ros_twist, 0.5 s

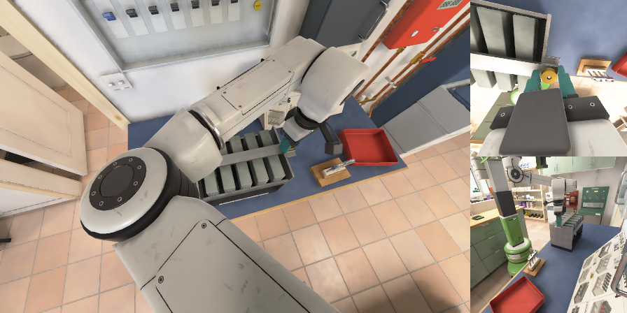R 730 39 236, 0 1 -100, 57 -82 -1, 37. Camera 502 197 649, 41 1 -91, 3 -100 0

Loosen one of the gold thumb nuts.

twist: {linear: {x: 0.000, y: -0.001, z: -0.001}, angular: {x: 0.00, y: 0.02, z: -2.17}}
gripper: {position: 0.037}
